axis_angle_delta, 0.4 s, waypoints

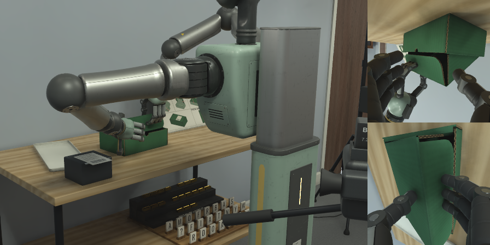R 568 -25 893, 44 2 -90, -90 -3 -44, 36, tips 0 -27 145, 23 26 147, 0 27 147, -23 28 146. L 488 135 868, 56 -74 -37, 80 60 0, 73, tips 0 46 145, 23 -45 146, 0 -45 146, -23 -45 147. Base. Camera -892 1176 1302, 70 -68 -22, -69 -72 1

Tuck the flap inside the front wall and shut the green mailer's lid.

right position: -0.1 -0.1 -0.6; rotation: -0.03 -1.00 0.00 2.0; gripper: 2.1; thumb: 0.0 0.5 -0.1; index: 0.0 -0.4 -0.1; middle: 0.0 -0.4 0.0; ring: 0.0 -0.2 -0.1
left position: -0.7 1.1 0.5; rotation: -0.02 0.02 1.00 2.7; gripper: 7.4; thumb: 0.0 0.1 0.0; index: 0.0 0.0 0.0; middle: 0.0 0.0 0.0; ring: 0.0 0.0 0.0
base: 0.0 0.0 0.0
